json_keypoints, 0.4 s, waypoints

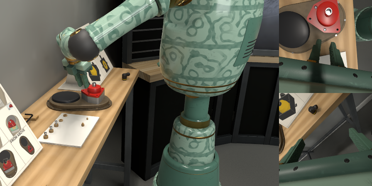R 324 -306 954, 73 29 -62, 4 -92 -39, 110. L 411 226 979, 2 -35 -94, -100 -4 -1, 22. Base. Camera -426 1113 1422, 50 -79 -37, -84 -55 4
{"right": {"points": [236.2, -341.3, 1027.8, 321.3, -246.3, 979.3, 326.5, -365.8, 928.4]}, "left": {"points": [409.1, 267.4, 1091.6, 390.3, 224.9, 979.1, 432.0, 226.4, 979.3]}, "base": [0.0, 0.0, 0.000]}

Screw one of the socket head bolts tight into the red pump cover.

{"right": {"points": [236.2, -341.5, 1027.7, 321.4, -246.5, 979.3, 326.4, -366.0, 928.3]}, "left": {"points": [389.9, 386.6, 1064.4, 369.0, 385.3, 944.5, 409.8, 376.6, 944.7]}}
